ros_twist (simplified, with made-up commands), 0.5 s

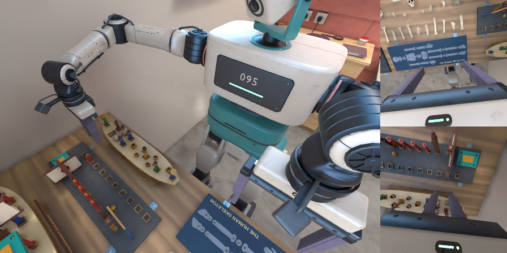R 437 -414 127, -1 -1 -100, -1 -100 1, 33. L 370 189 266, 0 0 -100, 0 -100 0, 128. Base. Camera 560 134 644, -55 -42 -72, -63 78 3

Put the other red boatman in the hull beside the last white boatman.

right_twist: {linear: {x: 0.096, y: -0.021, z: -0.096}, angular: {x: 0.03, y: -0.01, z: 0.00}}
right_gripper: {position: 0.033}
left_twist: {linear: {x: 0.000, y: 0.000, z: 0.000}, angular: {x: 0.00, y: 0.00, z: 0.00}}
left_gripper: {position: 0.128}
cmd_vel: {linear: {x: 0.000, y: 0.000}, angular: {z: 0.000}}
